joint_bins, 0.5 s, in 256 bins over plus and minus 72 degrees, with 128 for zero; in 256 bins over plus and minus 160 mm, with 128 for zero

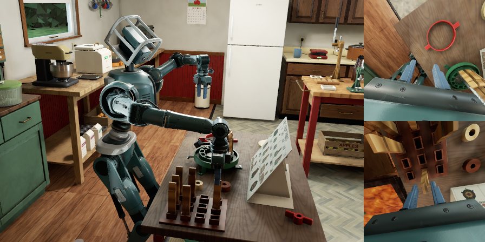R joints 104 56 -114 65 -78 82 6, 537 -462 162, 1 -1 -100, -2 100 -1, 32. L joints 127 68 -108 120 -70 98 -81, 360 289 282, 1 0 -100, 74 -68 1, 44. Torso joints 410. Base. Camera 616 -1592 799, -18 92 -34, 98 20 2

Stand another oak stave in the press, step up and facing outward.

125 128 128 128 128 125 128 0 128 128 128 128 128 128 128 101 128 128 128 128
